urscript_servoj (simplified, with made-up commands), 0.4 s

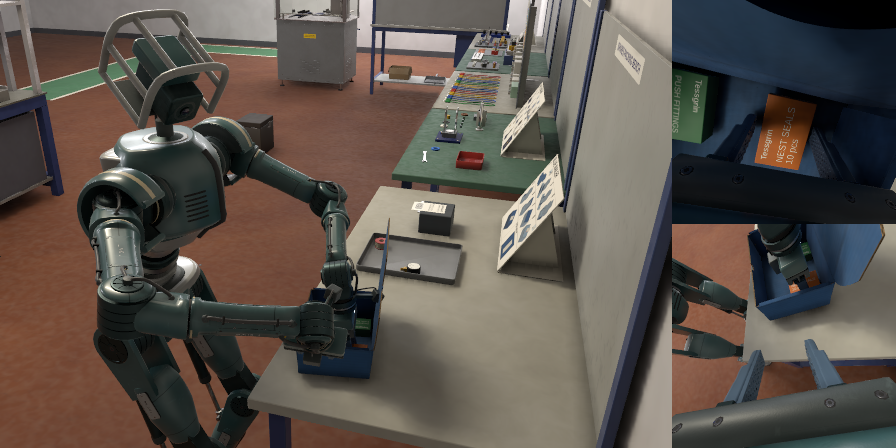R joints 84 57 -94 84 129 -77 -80, 466 -230 176, -20 63 -75, 98 19 -10, 50. L joints 67 10 -93 79 59 -78 86, 480 -8 21, 18 2 -98, 20 -98 1, 66. Torso joints 430. Base. Camera 777 -1149 903, -26 87 -42, 96 29 1
right: servoj([1.4619, 0.9892, -1.6402, 1.4575, 2.2578, -1.3376, -1.3966])
right: rq_move(138)
left: servoj([1.1773, 0.1683, -1.6187, 1.3849, 1.0264, -1.3646, 1.4931])
left: rq_move(103)
set_torso([0.430])
set_base([0.000, 0.000, 0.0000])

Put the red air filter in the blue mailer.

right: servoj([1.4640, 0.9896, -1.6397, 1.4588, 2.2580, -1.3390, -1.3945])
left: servoj([1.2595, 0.2220, -1.5947, 1.5157, 1.0928, -1.4437, 1.5345])
set_torso([0.429])
set_base([0.000, 0.000, 0.0002])
